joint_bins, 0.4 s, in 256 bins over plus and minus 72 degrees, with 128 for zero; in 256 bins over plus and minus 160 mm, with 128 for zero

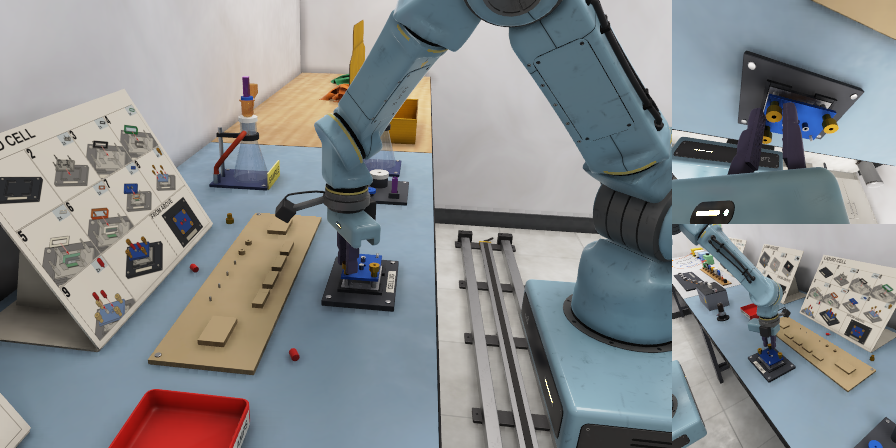R joints -37 39 -53 123 36 48 89, 477 -15 58, 1 -1 -100, 51 -86 1, 21. Torso joints 462. Base. Camera 382 765 459, 13 -91 -40, -99 -14 1

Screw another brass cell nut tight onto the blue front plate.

144 119 153 127 110 116 67 73 128 128 128 128
